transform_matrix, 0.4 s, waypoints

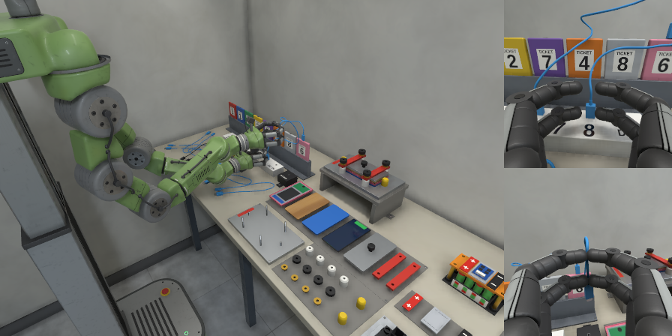R 683 -118 1053, 99 -16 6, -16 -99 -2, 0, tips 19 -8 130, 18 6 132, -18 7 131, -18 -8 131. L 706 41 885, 100 7 4, 7 -100 -1, 14, tips 18 15 131, 18 -14 131, -18 -15 131, -18 17 130. Base. Camera 28 -934 1557, 45 71 -54, 83 -56 -5
right matrix: -0.058 -0.158 0.986 0.683 -0.008 -0.987 -0.159 -0.118 0.998 -0.017 0.056 1.053; gripper: 0.000; thumb: 0.019 -0.008 0.130; index: 0.018 0.006 0.132; middle: -0.018 0.007 0.131; ring: -0.018 -0.008 0.131
left matrix: -0.041 0.075 0.996 0.706 -0.015 -0.997 0.074 0.041 0.999 -0.012 0.042 0.885; gripper: 0.014; thumb: 0.018 0.015 0.131; index: 0.018 -0.014 0.131; middle: -0.018 -0.015 0.131; ring: -0.018 0.017 0.130
base: 0.000 0.000 0.000

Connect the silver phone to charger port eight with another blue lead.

right matrix: -0.060 -0.245 0.968 0.745 -0.003 -0.969 -0.245 -0.072 0.998 -0.018 0.057 1.053; thumb: 0.019 -0.003 0.127; index: 0.018 -0.003 0.126; middle: -0.018 -0.001 0.126; ring: -0.018 0.000 0.126
left matrix: 0.033 0.073 0.997 0.650 -0.018 -0.997 0.073 0.117 0.999 -0.020 -0.032 0.907; middle: -0.018 -0.016 0.131; ring: -0.018 0.015 0.131
